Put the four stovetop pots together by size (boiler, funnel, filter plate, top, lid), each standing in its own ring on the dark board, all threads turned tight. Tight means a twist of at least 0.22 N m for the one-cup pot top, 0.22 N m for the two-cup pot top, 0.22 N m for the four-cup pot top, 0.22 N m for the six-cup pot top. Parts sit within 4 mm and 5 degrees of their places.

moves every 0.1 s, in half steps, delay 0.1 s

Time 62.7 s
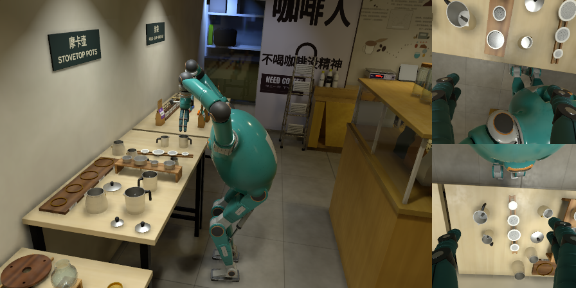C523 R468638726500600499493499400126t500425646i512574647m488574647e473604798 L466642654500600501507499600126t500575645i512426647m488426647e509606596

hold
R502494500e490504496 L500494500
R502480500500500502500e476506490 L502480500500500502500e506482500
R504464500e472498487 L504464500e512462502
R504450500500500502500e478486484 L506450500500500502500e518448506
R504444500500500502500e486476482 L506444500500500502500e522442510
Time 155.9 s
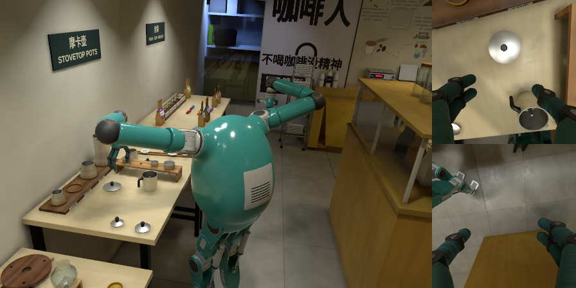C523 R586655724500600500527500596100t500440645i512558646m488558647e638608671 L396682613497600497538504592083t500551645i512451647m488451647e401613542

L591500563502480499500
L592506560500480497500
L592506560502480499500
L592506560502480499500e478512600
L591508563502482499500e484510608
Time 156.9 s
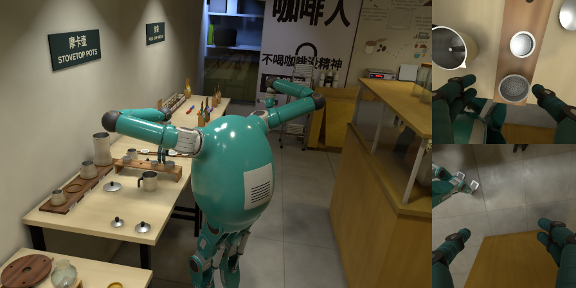C523 R586655724500600500527500596100t500440645i512558646m488558647e638608671 L444687645499600498510503599083t500551645i512451647m488451647e394621593

L509512505
L503504500502500499500
hold
hold
L500508503t500494500i500504500m500504500
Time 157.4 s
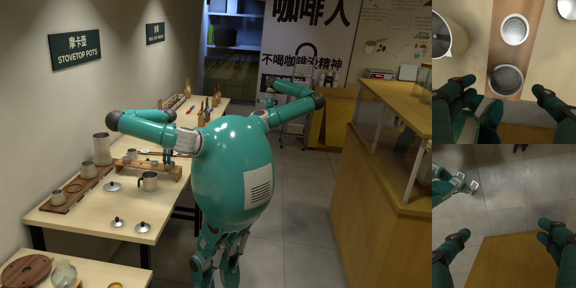C523 R586655724500600500527500596100t500440645i512558646m488558647e638608671 L446689646500600498509502600083t500551645i512451647m488451647e394622595

L500520503t500493500i500505500
L500528503m500505500
L501530502502500499500t500498500i500505500m500505500
L501526502i500505500m500505500
L500518500i500505500m500505500
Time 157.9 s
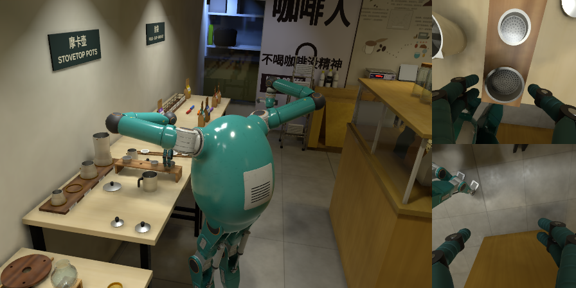C523 R586655724500600500527500596100t500440645i512558646m488558647e638608671 L447695647500600498509502600071t500545645i512456647m488456647e394626595

L500510500t500498500i500505500m500505500
Lt500495500i500505500m500505500
Li500505500m500505500
Lt500495500i500505500m500505500
Lt500495500i500505500m500505500
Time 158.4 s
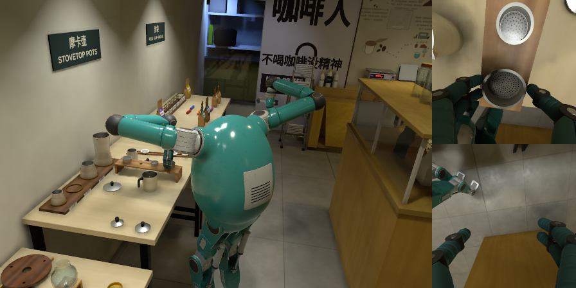C523 R586655724500600500527500596100t500440645i512558646m488558647e638608671 L447696647500600498509502600061t500541646i512463647m488463647e394627596

Lt500495500i500505500m500505500
Lt500495500i500505500m500505500
Lt500499500i500501500m500501500
Lt500496499i500503499m500503499
Lt500492499i500505499m500505499
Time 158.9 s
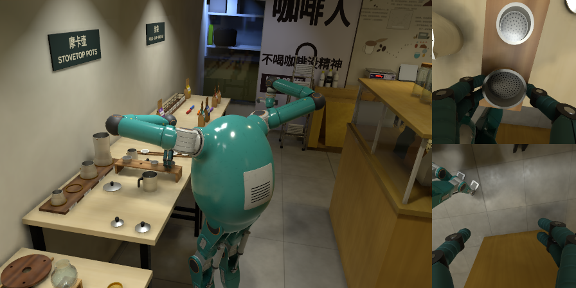C523 R586655724500600500527500596100t500440645i512558646m488558647e638608671 L447696647500600498509502600054t500538646i512466647m488466647e394627596

L500498500t500490499i500507499m500507499
L500486500t500491499
L500468500t500491499i500508499m500508499
L497442500
L488424497
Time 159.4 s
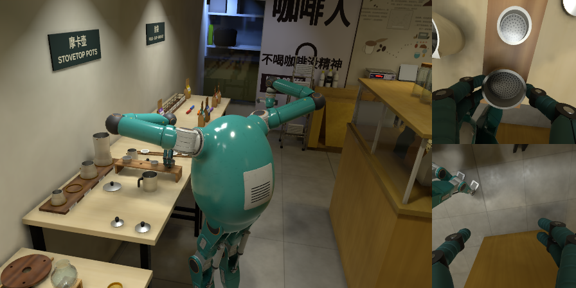C523 R586655724500600500527500596100t500440645i512558646m488558647e638608671 L447692647500600498509502600052t500536645i512467647m488467647e394623595

L458422495500498500500
L430430492
L410440490500496500500
L402448489498492501500
L399458489498490501500e502480439
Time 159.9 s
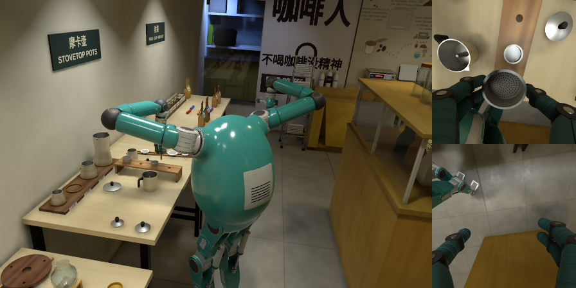C523 R586655724500600500527500596100t500440645i512558646m488558647e638608671 L430673645500600499507501600052t500536646i512467647m488467647e393615579

L396462489500490500500
L393472488500490500500
L390484488498492501500
L390492488500492503500
L390498488501490502500
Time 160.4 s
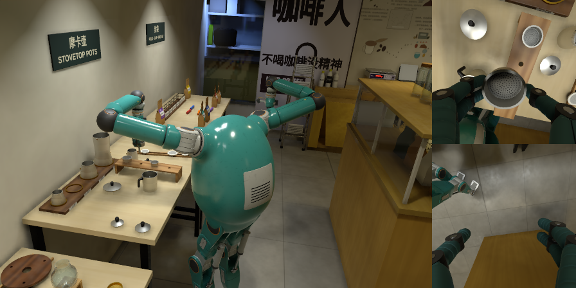C523 R586655724500600500527500596100t500440645i512558646m488558647e638608671 L401665642501600498498502600052t500536646i512467647m488467647e394613568

L390508488501490502500
L390514488500492503500
L390518488498492501500
L392522490498490501500
L392526490501490502500e495512522
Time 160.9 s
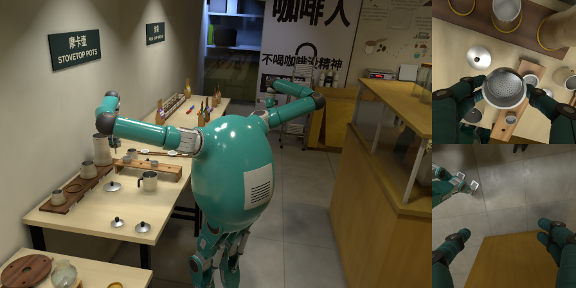C523 R586655724500600500527500596100t500440645i512558646m488558647e638608671 L372668638501600498489502599052t500536646i512467647m488467647e393617569

L394530490501492502500e495512529
L399530489500494503500
L407528493500496503500
L435522496
L463512499
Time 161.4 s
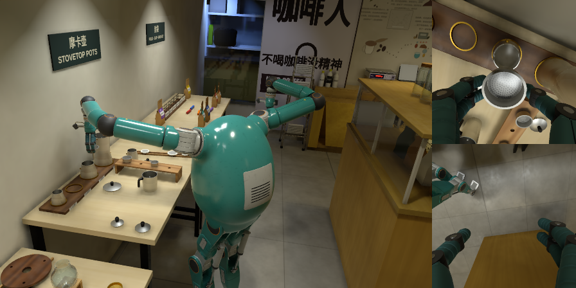C523 R586655724500600500527500596100t500440645i512558646m488558647e638608671 L345676635501600498483502599052t500536646i512467647m488467647e392622579

L484504500
hold
hold
L498520501498498504500
L498540501498498507500
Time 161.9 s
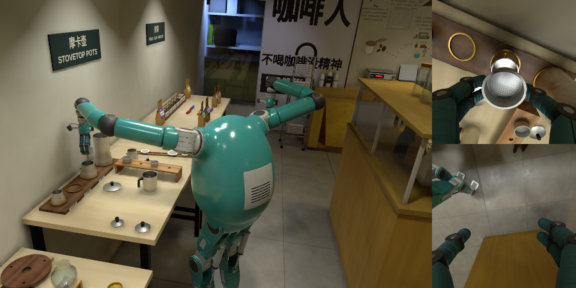C523 R586655724500600500527500596100t500440645i512558646m488558647e638608671 L342677635500600498483502599052t500536646i512467647m488467647e392623580

L498556501496500511500
L497558500497500512500
L499546498498500507500
L499528498
L503514500
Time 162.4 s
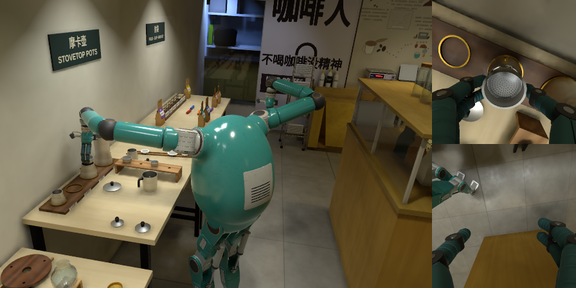C523 R586655724500600500527500596100t500440645i512558646m488558647e638608671 L341690634492600495482504598052t500536646i512467647m488467647e391627578

L504506502502500496500
L501502502501500492500
L498504501502500490500
L497508500501500492500
L497510500501500494500
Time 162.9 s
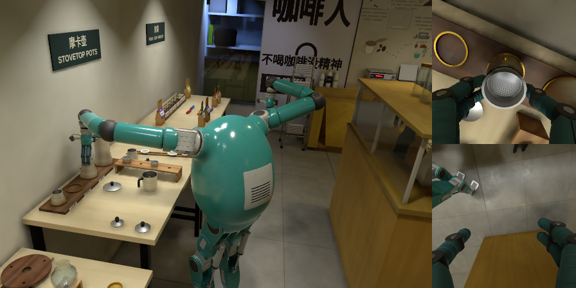C523 R586655724500600500527500596100t500440645i512558646m488558647e638608671 L341692635498600496482503598052t500536646i512467647m488467647e391629581

L498508501
L500504500
hold
hold
Lt500493499i500506499m500506499
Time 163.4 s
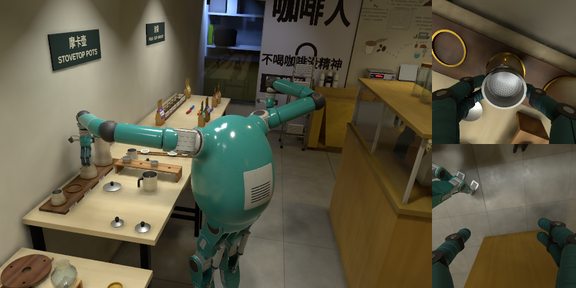C523 R586655724500600500527500596100t500440645i512558646m488558647e638608671 L341694635499600496483503598052t500536646i512467647m488467647e391629581

L500502500t500498500i500502500m500502500
L500506500t500501500i500499500m500499500
L500508500t500502500i500498500m500498500
Lt500503500i500497500m500497500
Lt500504500i500496500m500496500
L499496498t500509500i500489500m500489500
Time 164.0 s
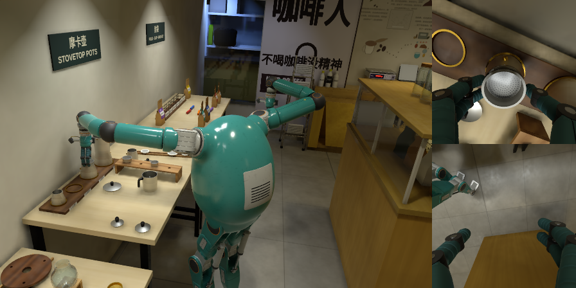C523 R586655724500600500527500596100t500440645i512558646m488558647e638608671 L341695635499600496483504598059t500540646i512464647m488464647e391630581

L500486500t500509500i500488500
L500478500t500505500i500492500m500493500
L500480500t500501500i500498500m500498500
L500488500t500498500
hold
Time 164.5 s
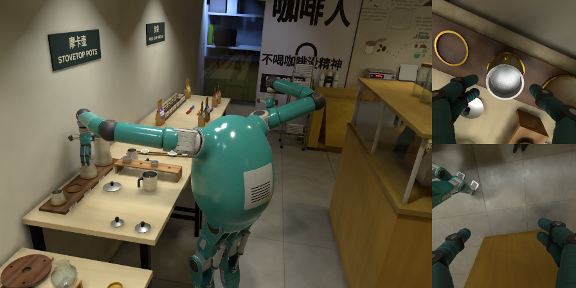C523 R586655724500600500527500596100t500440645i512558646m488558647e638608671 L341691634499600496483504598075t500547646i512454647m488455647e391628581

L500498500
hold
hold
hold
L524492504
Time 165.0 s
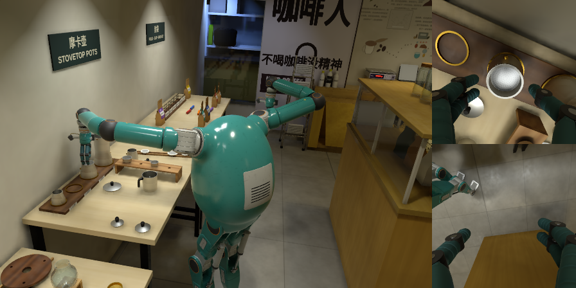C523 R586655724500600500527500596100t500440645i512558646m488558647e638608671 L341690634499600496483504598074t500546646i512455647m488455647e391628581

L550484508500502500500t500496500i500503500m500503500
L577484513500506500500t500497500
L595492516500510497500t500498500i500502500m500502500
L603498520500514497500t500494500i500505500m500505500
L604500521502516499500t500499500i500501500m500501500
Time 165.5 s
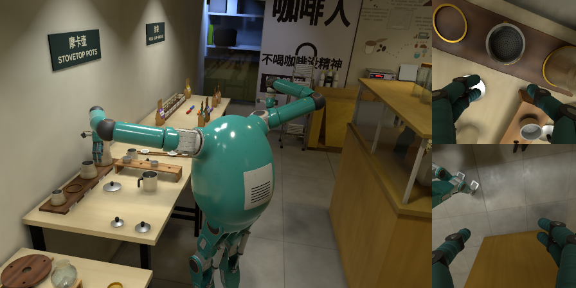C523 R586655724500600500527500596100t500440645i512558646m488558647e638608671 L362687638499600496490503599068t500543646i512458647m488458647e392624572

L606500520502516499500t500495500i500504500m500504500
L603500517500516497500t500501500i500501500m500501500e502488493
L605500519500516497500
L605500519500516497500m500499500
L603500520500516497500
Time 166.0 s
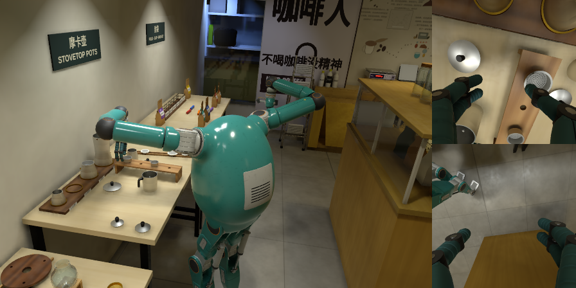C523 R586655724500600500527500596100t500440645i512558646m488558647e638608671 L393687644499600497506503600064t500541646i512460647m488460647e392622571

L603500520500516497500
L603502520502514499500
L602504518502514499500
L596506518499512498500e502500547
L588510517499508498500
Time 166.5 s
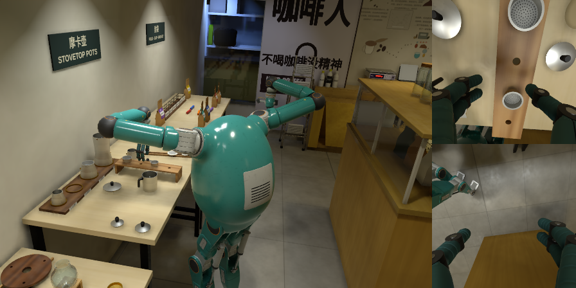C523 R586655724500600500527500596100t500440645i512558646m488558647e638608671 L418688649499600498518502598064t500541646i512460647m488459647e392623580

L558514512
L529518505
L511510501
hold
hold
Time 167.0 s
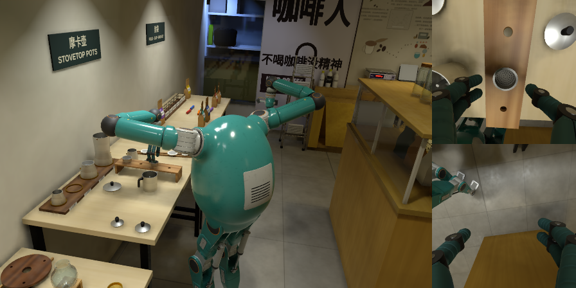C523 R586655724500600500527500596100t500440645i512558646m488558647e638608671 L426691650500600498519502598064t500541646i512460647m488459647e392624586

hold
L496508501t500495500i500505500m500505500
L494518502
L494528502t500495500i500505500
L497530503501500502500t500495500i500505500m500505500
L500526500t500495500i500505500m500505500
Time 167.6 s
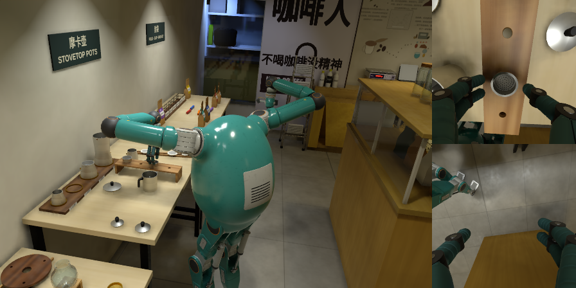C523 R586655724500600500527500596100t500440645i512558646m488558647e638608671 L425696651500600498519502598054t500536646i512465647m488464647e392627586

L502518499t500495500i500505500m500505500
L500508500t500495500i500506500m500506500
Lt500494500i500506500m500506500
L500500500t500494500i500506500m500506500
Lt500494500i500506500m500506500
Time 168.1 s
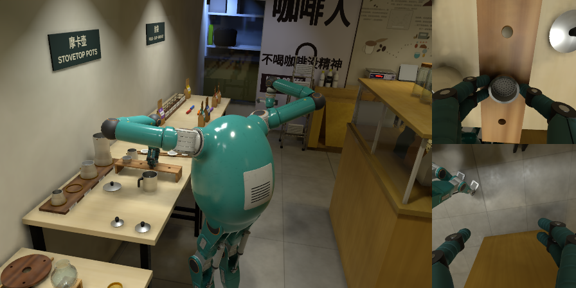C523 R586655724500600500527500596100t500440645i512558646m488558647e638608671 L425698651499600498519502598038t500528646i512473647m488472647e392628586

Lt500494500i500506500m500506500
Lt500499500i500506500m500501500
Lt500496499i500502499m500503499
Lt500493497i500504498m500505498
Lt500489496i500506497m500508497
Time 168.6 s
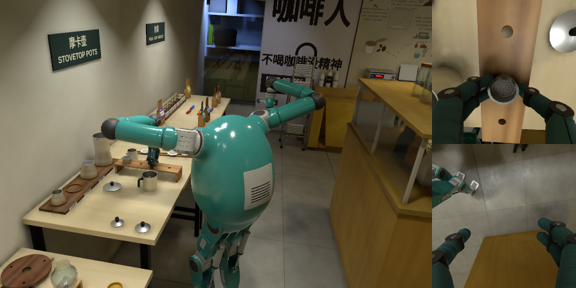C523 R586655724500600500527500596100t500440645i512558646m488558647e638608671 L425698651499600498519502598033t500525646i512476647m488474647e392628586

Lt500490497m500507498
L500498500m500508498
L500486500
L499474498
L495462497
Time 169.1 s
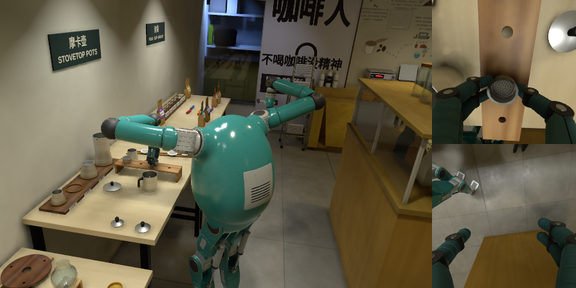C523 R586655724500600500527500596100t500440645i512558646m488558647e638608671 L425695651499600498519502598032t500525645i512476646m488475646e392627586

L487458490
L466462471
L443468451499498498500
L429474437499494498500
L423478433500492500500
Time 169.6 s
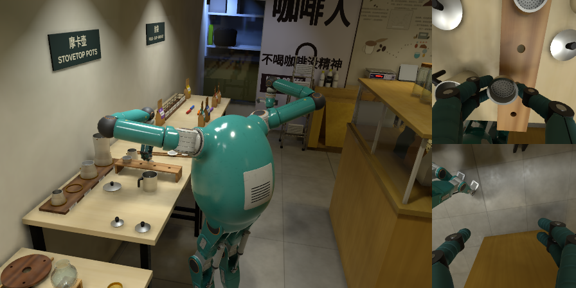C523 R586655724500600500527500596100t500440645i512558646m488558647e638608671 L414686641500600498517502598032t500525645i512476646m488475646e392621571

L423482433500492500500
L422482435500492500500
L422482435500490500500
L421484433500490500500
L421488433500490500500
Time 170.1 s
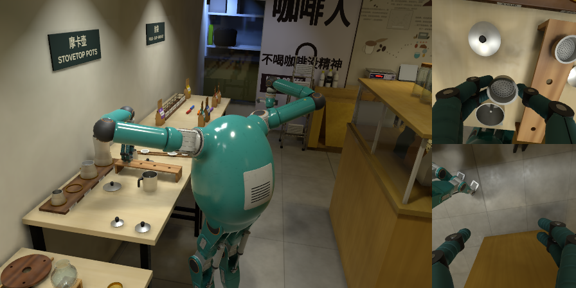C523 R586655724500600500527500596100t500440645i512558646m488558647e638608671 L393681623500600499509501600032t500525645i512476646m488475646e398616549

L421490433500490500500
L421492433498492501500
L421496433498492501500
L421498433500490500500
L419500431500490500500
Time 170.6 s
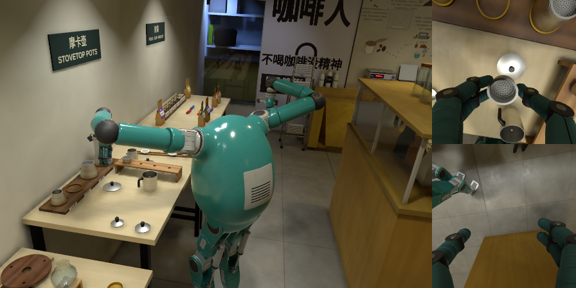C523 R586655724500600500527500596100t500440645i512558646m488558647e638608671 L371679605501600499500501600032t500525645i512476646m488475646e403613538

L419504431498490501500
L421506433498490501500
L421508433500490500500
L421510433500490500500
L421512433498492501500
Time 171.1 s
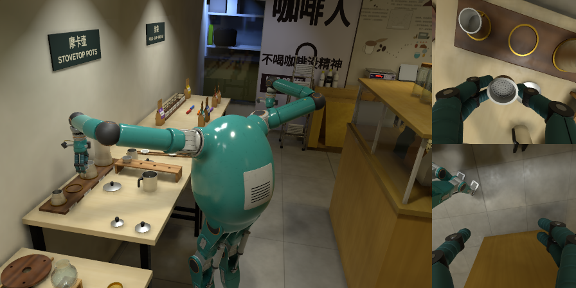C523 R586655724500600500527500596100t500440645i512558646m488558647e638608671 L350681586501600499491501600032t500525645i512476646m488475646e404614537

L422514435498492501500e489508519
L426518439
L433518446500498503500
L456520461
L477516480
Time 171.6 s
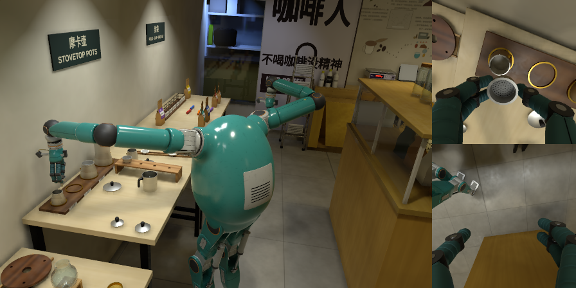C523 R586655724500600500527500596100t500440645i512558646m488558647e638608671 L332686571501600498487502599032t500525645i512476646m488475646e400618543

L492510493
hold
hold
L497514500498498507500
L494532499496498511500
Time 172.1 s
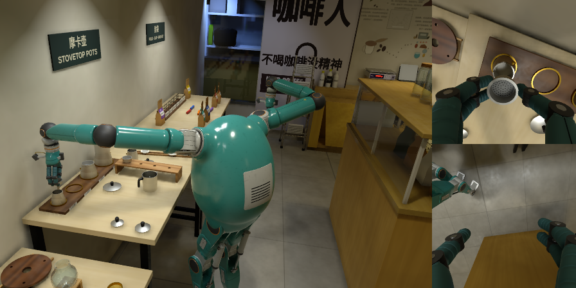C523 R586655724500600500527500596100t500440645i512558646m488558647e638608671 L330688570499600498487502599032t500525645i512476646m488475646e400619542

L494542499494500512500
L496542501496500514500
L497532500
L499520498
L500510500500500497500
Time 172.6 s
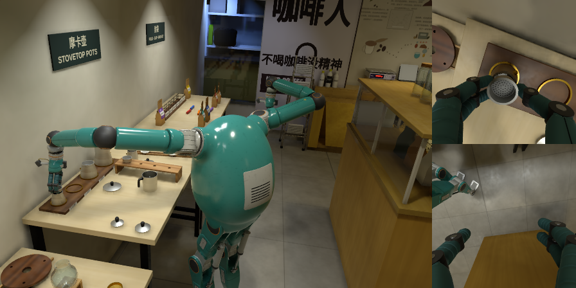C523 R586655724500600500527500596100t500440645i512558646m488558647e638608671 L329697570490599494486504599032t500525645i512476646m488475646e400620541

L503504500499500493500
L498502501502500486500
L496502501502500480500
L496502501
hold
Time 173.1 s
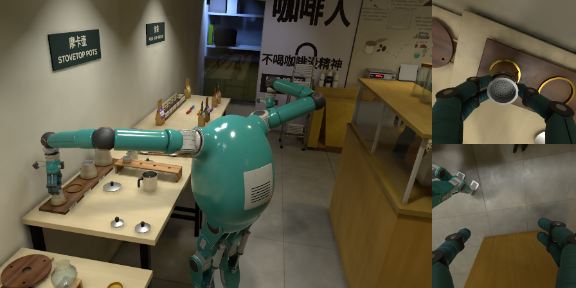C523 R586655724500600500527500596100t500440645i512558646m488558647e638608671 L329698570502600495487505599032t500525645i512476646m488475646e397624547

L500500500500500500500
hold
hold
L500502500t500493498i500504499m500506498
Lt500498500i500502500m500502500
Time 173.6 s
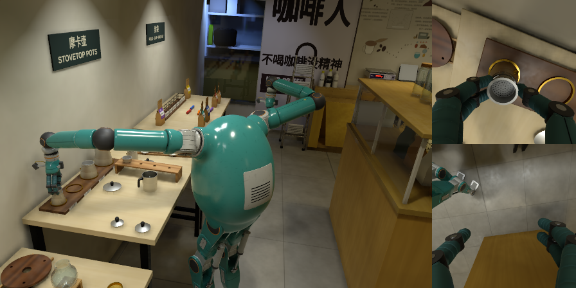C523 R586655724500600500527500596100t500440645i512558646m488558647e638608671 L329698570502600495487505599032t500525645i512476646m488475646e397624547

L500504500t500501500i500499500m500499500
L500506500t500502500i500498500m500498500
L500506500t500503500i500496500m500497500
L500504500t500504500i500495500m500496500
L500496500t500510500i500490500m500490500
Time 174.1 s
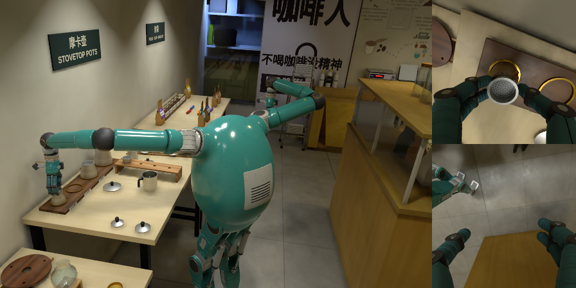C523 R586655724500600500527500596100t500440645i512558646m488558647e638608671 L329699570502600495487505599039t500528646i512473646m488471647e397625547

L500486500t500510500i500490500m500490500
L500478500t500506500i500494500m500494500
L500480500m500499500
L500488500
hold
